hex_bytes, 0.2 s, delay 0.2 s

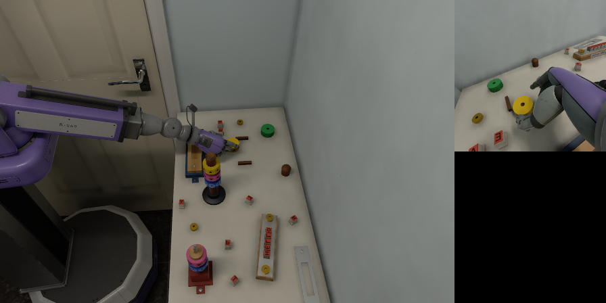R -13 928 818, 48 67 56, 76 0 -65, 40, tips 15 7 122, 15 88 122, 6 36 87, -8 31 78, -18 32 70. Base. Camera 982, -1 77 64, 100 2 0

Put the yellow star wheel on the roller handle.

7DD80A86980080080090B800800800800800800800800800800800800800800800800800800
